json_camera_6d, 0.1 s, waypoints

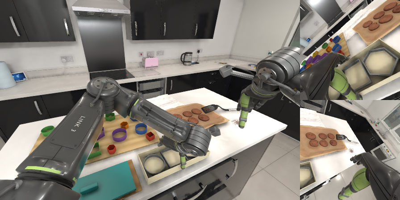R 326 56 450, 0 89 46, 52 -39 76, 96, tips 15 -12 123, 21 106 124, 4 106 125, -13 107 122, -28 104 102. L 99 224 532, 1 85 52, 41 47 -78, 96, tips 15 17 120, 21 -108 123, 4 -106 125, -12 -106 122, -28 -99 105. Base. Camera 1442, 0 -89 -46
{"right": {"position": [0.326, 0.056, 0.450], "rotation": [-0.855, -0.236, 0.461, 0.518, -0.391, 0.761], "gripper": 0.096, "thumb": [0.015, -0.012, 0.123], "index": [0.021, 0.106, 0.124], "middle": [0.004, 0.106, 0.125], "ring": [-0.013, 0.107, 0.122], "little": [-0.028, 0.104, 0.102]}, "left": {"position": [0.099, 0.224, 0.532], "rotation": [0.914, -0.219, 0.342, 0.407, 0.472, -0.783], "gripper": 0.096, "thumb": [0.015, 0.017, 0.120], "index": [0.021, -0.108, 0.123], "middle": [0.004, -0.106, 0.125], "ring": [-0.012, -0.106, 0.122], "little": [-0.028, -0.099, 0.105]}, "base": [0.000, 0.000, 0.000]}

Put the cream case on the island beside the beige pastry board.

{"right": {"position": [0.325, 0.056, 0.450], "rotation": [-0.855, -0.236, 0.461, 0.518, -0.392, 0.760], "gripper": 0.096, "thumb": [0.015, -0.012, 0.123], "index": [0.021, 0.106, 0.124], "middle": [0.004, 0.106, 0.125], "ring": [-0.013, 0.107, 0.122], "little": [-0.028, 0.104, 0.102]}, "left": {"position": [0.100, 0.231, 0.536], "rotation": [0.912, -0.217, 0.349, 0.411, 0.467, -0.783], "gripper": 0.094, "thumb": [0.012, 0.001, 0.123], "index": [0.021, -0.091, 0.128], "middle": [0.004, -0.097, 0.126], "ring": [-0.012, -0.100, 0.123], "little": [-0.028, -0.099, 0.106]}, "base": [-0.001, 0.000, 0.000]}
